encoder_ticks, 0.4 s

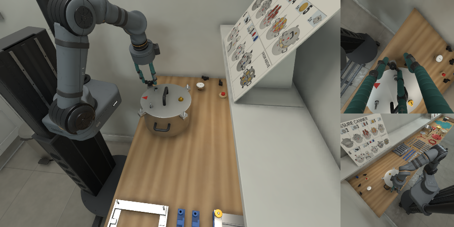R joints 43 -119 19 103 -8 53 56, 252 296 173, -1 24 -97, -5 97 24, 54. Torso joints 714. Base. Camera 626 -389 712, -26 65 -72, 94 34 -4
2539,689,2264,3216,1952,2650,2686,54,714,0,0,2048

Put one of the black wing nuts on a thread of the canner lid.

2537,690,2261,3214,1950,2655,2685,66,714,0,0,2048
